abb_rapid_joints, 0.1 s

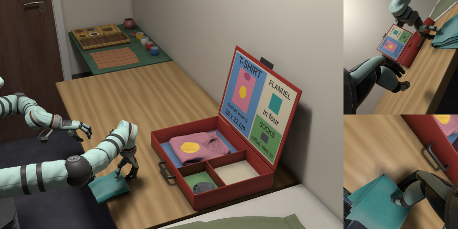R joints 104 40 -82 66 127 -100 78, 607 -97 814, -60 0 -80, 80 0 -60, 25, tips 13 21 104, 17 59 105, 3 59 105. L joints 60 60 -44 140 44 -96 88, 527 127 877, 50 0 -86, -81 34 -47, 22, tips 13 -22 104, 18 -57 106, 3 -57 105. Torso joints 123. Base. Camera 291 -1420 1882, 32 80 -51, 92 -38 -2
T_ROB_R: MoveAbsJ [103.7,40.3,-81.8,66.0,126.7,-100.3,78.5], vmax, fine, tool0;
T_ROB_R: g_MoveTo 25.2;
T_ROB_R: Set_thumb [13.4,21.0,104.0];
T_ROB_R: Set_index [17.4,59.0,105.0];
T_ROB_R: Set_middle [3.3,58.6,104.9];
T_ROB_L: MoveAbsJ [60.2,59.8,-43.9,140.3,43.7,-96.5,87.9], vmax, fine, tool0;
T_ROB_L: g_MoveTo 22.1;
T_ROB_L: Set_thumb [12.8,-22.1,104.1];
T_ROB_L: Set_index [18.0,-56.7,105.5];
T_ROB_L: Set_middle [3.3,-56.9,105.1];
Set_torso [122.8];
Set_base [0.0,0.0,0.0];

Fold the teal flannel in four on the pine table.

T_ROB_R: MoveAbsJ [103.8,40.5,-81.8,66.3,126.7,-100.3,78.6], vmax, fine, tool0;
T_ROB_R: g_MoveTo 24.7;
T_ROB_R: Set_thumb [13.0,21.1,104.1];
T_ROB_R: Set_index [17.5,57.7,104.7];
T_ROB_R: Set_middle [3.3,58.4,105.0];
T_ROB_L: g_MoveTo 22.4;
T_ROB_L: Set_thumb [13.0,-21.4,104.2];
T_ROB_L: Set_middle [3.4,-57.7,105.3];
Set_base [-0.1,0.2,0.0];
